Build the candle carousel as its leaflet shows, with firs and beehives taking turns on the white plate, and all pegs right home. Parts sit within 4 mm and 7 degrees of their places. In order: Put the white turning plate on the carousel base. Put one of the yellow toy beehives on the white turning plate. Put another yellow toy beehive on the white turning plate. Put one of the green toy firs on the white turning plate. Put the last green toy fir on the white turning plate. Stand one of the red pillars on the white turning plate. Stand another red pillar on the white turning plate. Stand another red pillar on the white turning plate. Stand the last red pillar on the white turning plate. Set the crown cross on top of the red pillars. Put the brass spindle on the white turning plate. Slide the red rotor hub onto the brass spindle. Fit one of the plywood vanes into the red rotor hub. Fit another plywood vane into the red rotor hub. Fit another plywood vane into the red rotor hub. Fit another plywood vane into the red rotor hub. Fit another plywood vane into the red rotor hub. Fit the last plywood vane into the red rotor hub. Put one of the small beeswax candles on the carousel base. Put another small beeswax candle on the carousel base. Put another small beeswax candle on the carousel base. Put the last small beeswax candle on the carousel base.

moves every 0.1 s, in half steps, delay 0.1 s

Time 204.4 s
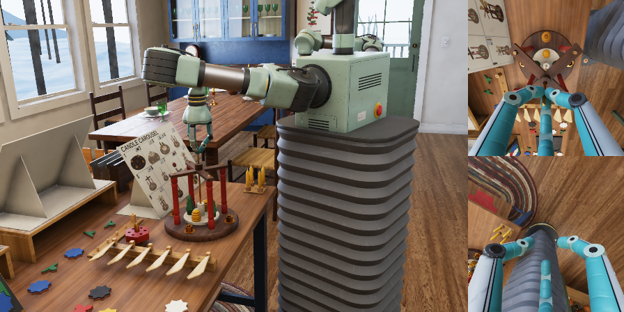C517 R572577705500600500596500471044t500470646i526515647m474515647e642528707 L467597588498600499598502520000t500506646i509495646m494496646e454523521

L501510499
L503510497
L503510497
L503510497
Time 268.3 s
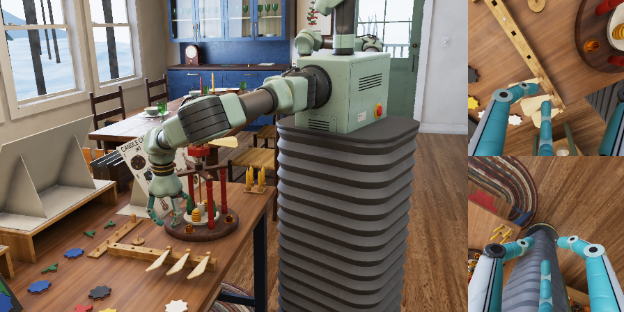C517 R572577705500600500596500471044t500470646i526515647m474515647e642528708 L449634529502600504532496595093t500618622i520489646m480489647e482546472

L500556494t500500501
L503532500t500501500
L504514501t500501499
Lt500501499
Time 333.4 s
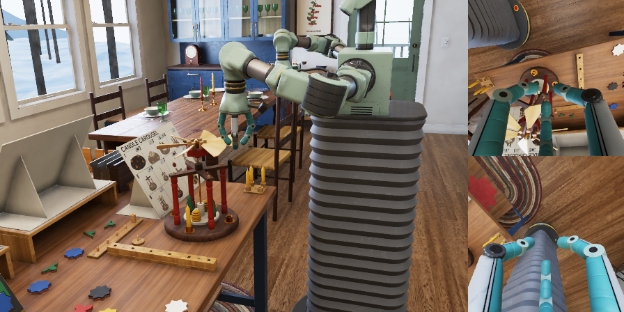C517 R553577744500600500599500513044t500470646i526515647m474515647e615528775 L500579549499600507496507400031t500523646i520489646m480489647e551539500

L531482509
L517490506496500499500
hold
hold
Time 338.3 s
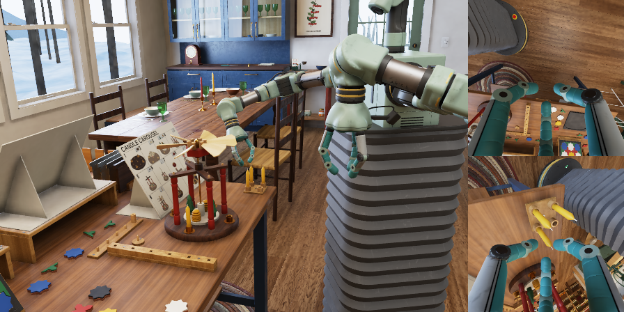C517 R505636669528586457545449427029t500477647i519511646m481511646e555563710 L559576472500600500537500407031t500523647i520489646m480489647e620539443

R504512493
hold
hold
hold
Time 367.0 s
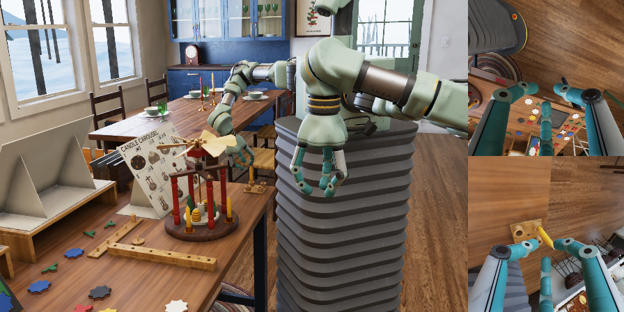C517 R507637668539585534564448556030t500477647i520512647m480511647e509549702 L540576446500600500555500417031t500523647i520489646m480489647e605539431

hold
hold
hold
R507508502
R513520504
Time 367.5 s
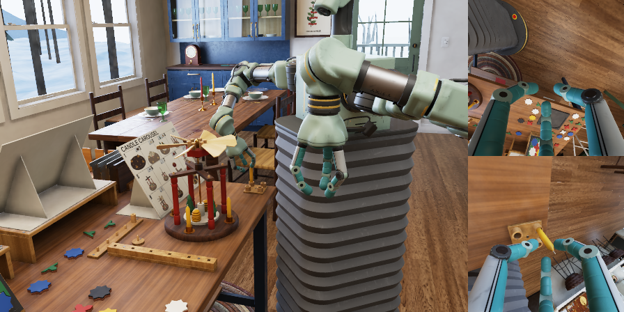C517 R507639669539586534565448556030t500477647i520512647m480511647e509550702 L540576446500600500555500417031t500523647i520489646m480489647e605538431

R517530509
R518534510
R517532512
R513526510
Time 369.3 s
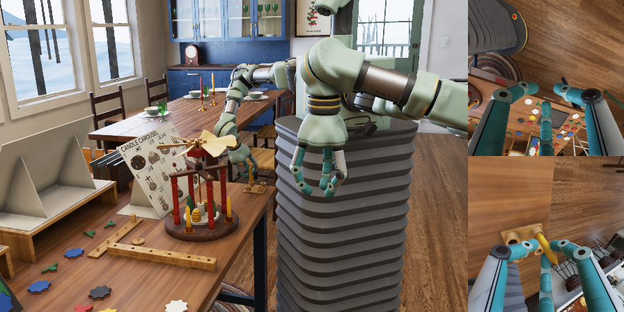C517 R511647671539586534565448556020t500477647i514508648m487507648e509552702 L540576446500600500555500417031t500523647i520489646m480489647e605538431

Ri493497498m508496497
Ri492497496m509497496
Ri491497496
Ri490498496m510499496
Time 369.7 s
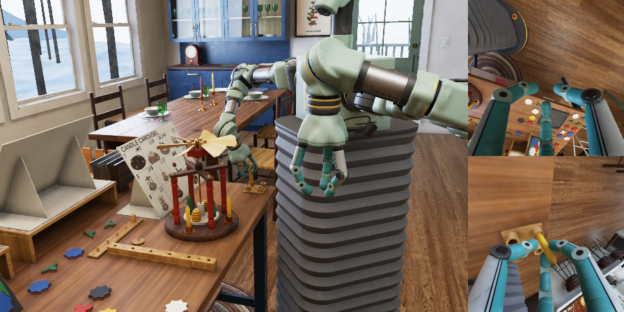C517 R511647671539586534565448556018t500477647i513506648m488506648e509552702 L540576446500600500555500417031t500523647i520489646m480489647e605538431

Ri490500496m510500496
hold
R503494500
R503484500
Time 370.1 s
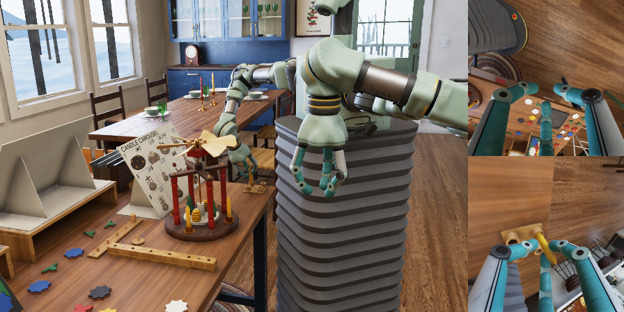C517 R511647671539586534565448556018t500477647i513507648m488506648e509552702 L540576446500600500555500417031t500523647i520489646m480489647e605538431

R503470500
R501456501
R490452496500506500500
R468456484500514500500
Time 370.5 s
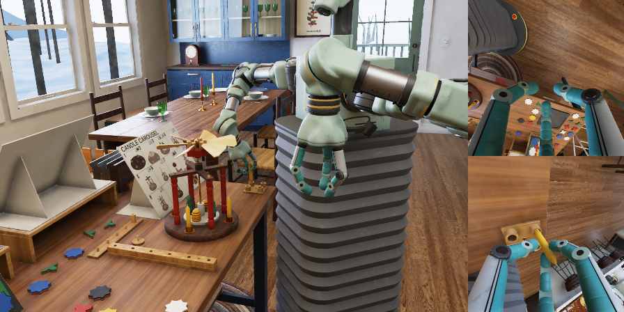C517 R511642671539586534565449556018t500477647i513507648m488506648e511551703 L540576446500600500555500417031t500523647i520489646m480489647e605538431

R437466466500526500500
R406478452499536501500
R384486440499544501500
R375488434499550501500
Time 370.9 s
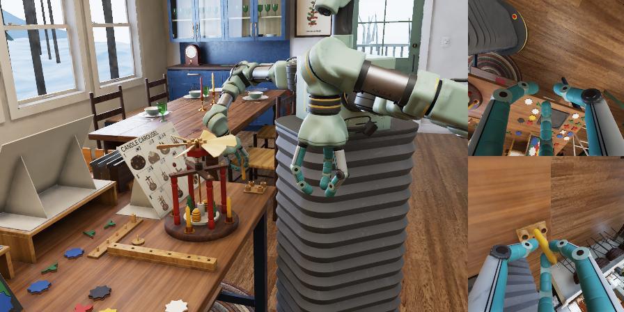C517 R501637666543586528572449547018t500477647i513507648m488506648e508550701 L540576446500600500555500417031t500523647i520489646m480489647e605538431

R374488430500552500500
R377488427501552501500e419506428
R380488421500552503500
R383488416500552503500
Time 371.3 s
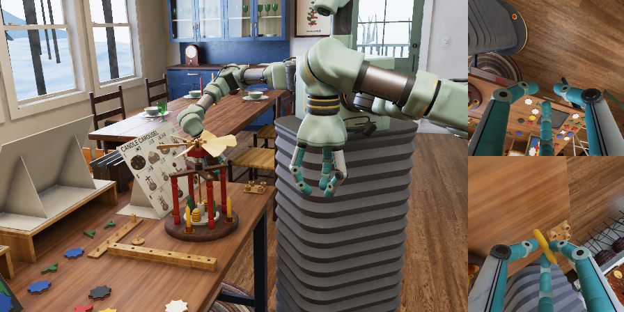C517 R480636654549586515582449524018t500477647i513507648m488506648e496551692 L539576446500600500555500417031t500523647i520489646m480489647e605538431

R389488407500554503500
R396488400500554503500
R403490393500554503500
R412488388500554503500
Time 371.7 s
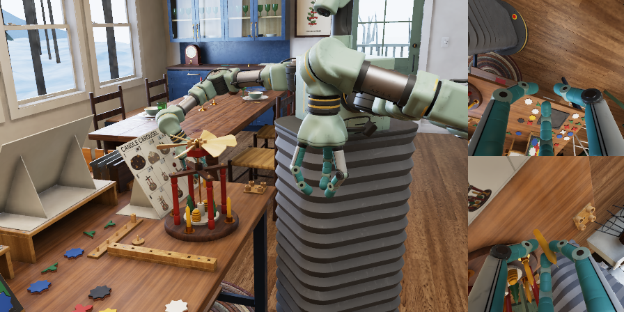C517 R462635639550586500586450499018t500477647i513507648m488506648e484553679 L540576446500600500555500417031t500523647i520489646m480489647e605539431

R419488384499554501500
R426488380499554501500
R430490378499552501500
R436490381501550501500
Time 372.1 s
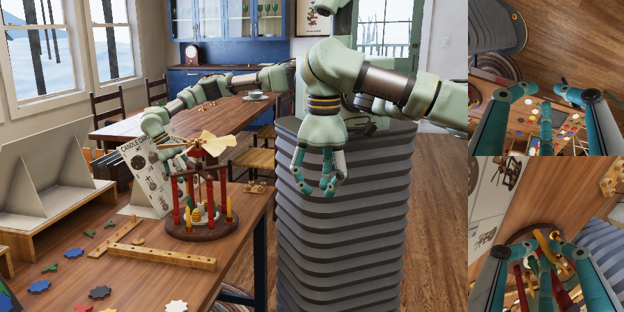C517 R448633620548587485582450473018t500477647i513507648m488506648e477556666 L540576446500600500555500417031t500523647i520489646m480489647e605539431

R444494393501544501500
R459498409501538501500
R479506429499528501500
R500512450
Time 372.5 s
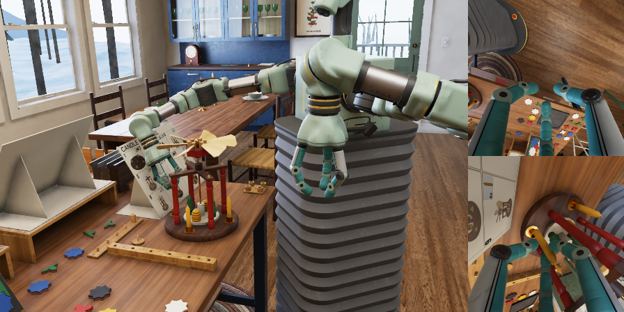C517 R439633602543587475574451454018t500477647i513507648m488506648e472559653 L540576446500600500555500417031t500523647i520489646m480489647e606539431

R510514470499508501500
hold
hold
R504500501
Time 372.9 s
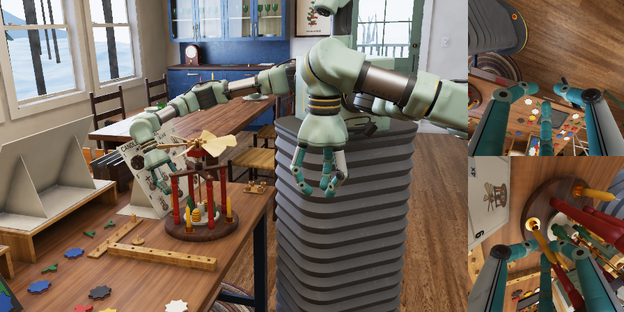C517 R439635597541587473571451450018t500477647i513507648m488506648e471562651 L540576446500600500555500417031t500523647i520489646m480489647e606539431

hold
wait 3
R504500501
R507506502
R508510503
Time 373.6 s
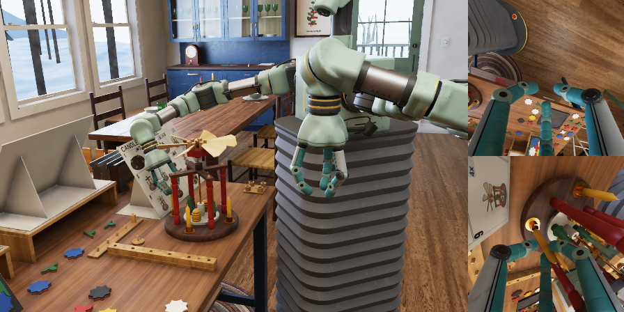C517 R440635597541587473571451450018t500477647i513507648m488506648e471562651 L540576446500600500555500417031t500523647i520489646m480489647e606539431

R508512503
R506512503
hold
R501506501
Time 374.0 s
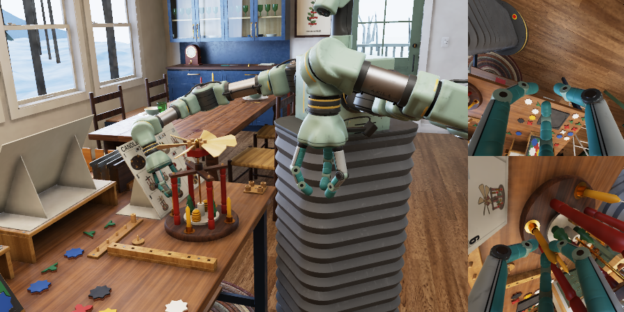C517 R440637597541587473571451450018t500477647i513507648m488506648e472563651 L540576446500600500555500417031t500523647i520489646m480489647e606539431

R501504501
R501506501
R503506503
R501508504
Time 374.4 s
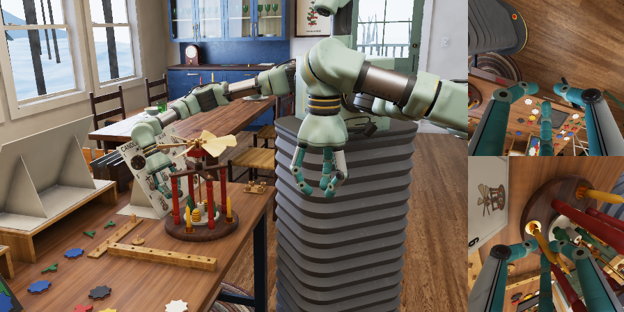C517 R440639597541587473571451450018t500477647i513507648m488506648e472564651 L540576446500600500555500417031t500523647i520489646m480489647e606539431

R501508504
R501510504
R503510503
R503510503
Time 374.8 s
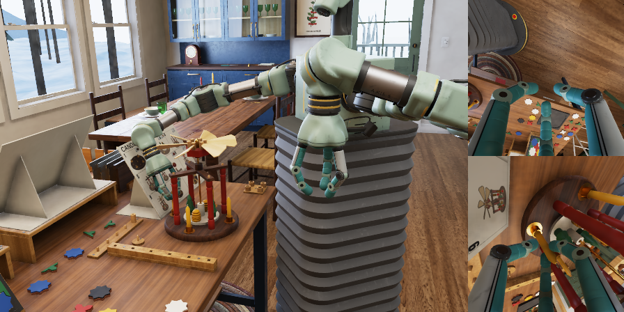C517 R440640597541587473571451450018t500477647i513507648m488506648e472565650 L540576446500600500555500417031t500523647i520489646m480489647e606539431

R503510503
R503508503
R503506503
hold
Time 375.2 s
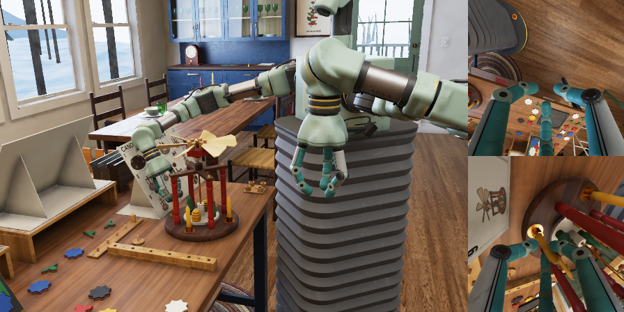C517 R440642597541587473571451450018t500477647i513507648m488507648e472566650 L540576446500600500555500417031t500523647i520489646m480489647e606539431

R503496503
hold
hold
R501498501
hold
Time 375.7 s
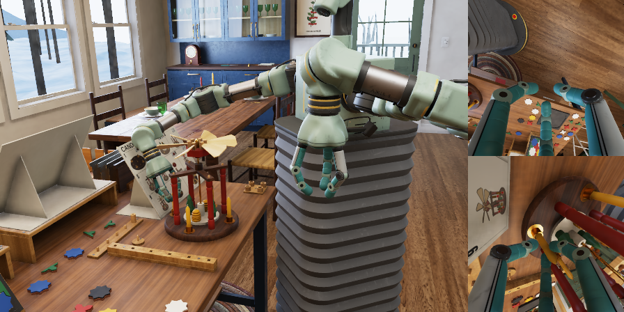C517 R440642597541587473571451450018t500477647i513507648m488507648e472566650 L540576446500600500555500417031t500523647i520489646m480489647e605539431

hold
Ri494499498m506499498
Ri499500500m501500500
Rt500499500i501501500m499501500
R501496504t500497500i502501500m498501500
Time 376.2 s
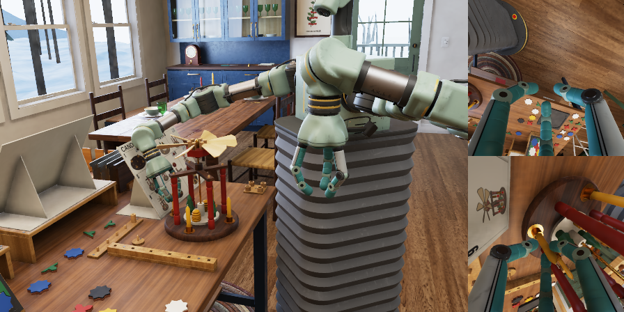C517 R440642597541587473571451450019t500477647i513507648m487507648e472566650 L540576446500600500555500417031t500523647i520489646m480489647e606539431

R497488506t500495500i503502499m497502499
R494478508i506503499m494503499
R487464512t500499500i506504499m493504499
R481454515t500504500m495503500
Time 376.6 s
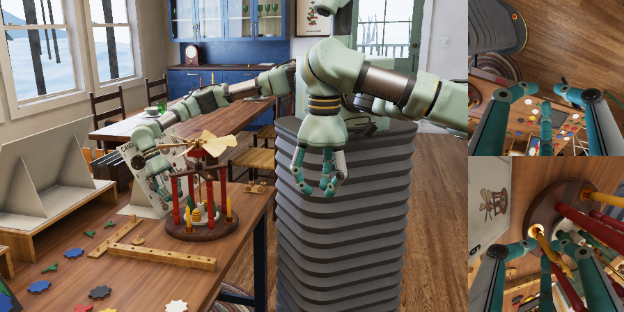C517 R439641598541587473571451450027t500473647i516509647m484509647e472565650 L540576446500600500555500417031t500523647i520489646m480489647e606539431

R477442519i502501500
R471432522
R468422525m500500499
R464418526i499500500
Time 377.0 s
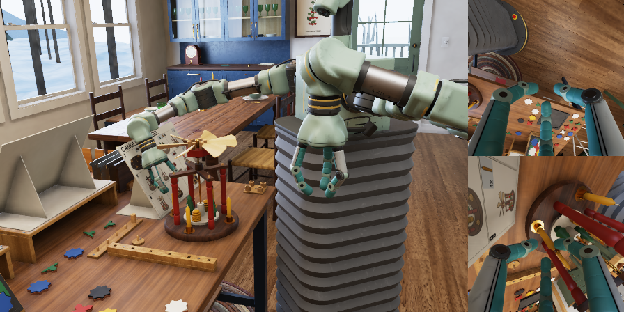C517 R436633600541587473571451450031t500476647i521512647m479512647e471561650 L540576446500600500555500417031t500523647i520489646m480489647e606539431

R467422523
R473432521
R480446517
R486460514
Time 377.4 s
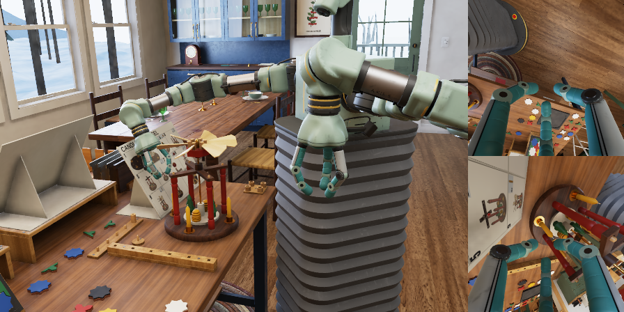C517 R430621604541587473571451450030t500477647i520512647m480511646e469553649 L540576446500600500555500417031t500523647i520489646m480489647e606539431

R493474510
hold
hold
hold
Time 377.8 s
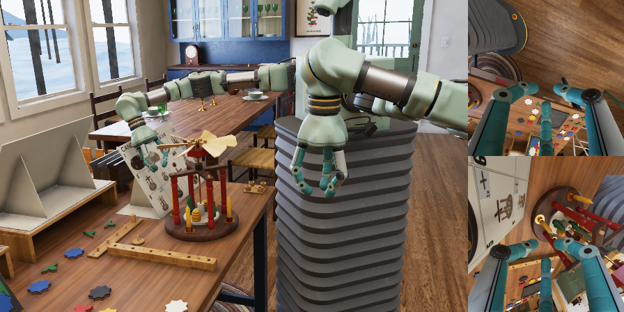C517 R428616606541587473571451450030t500477647i520512647m480512646e469551647 L540576446500600500555500417031t500523647i520489646m480489647e606539431

hold
hold
hold
hold
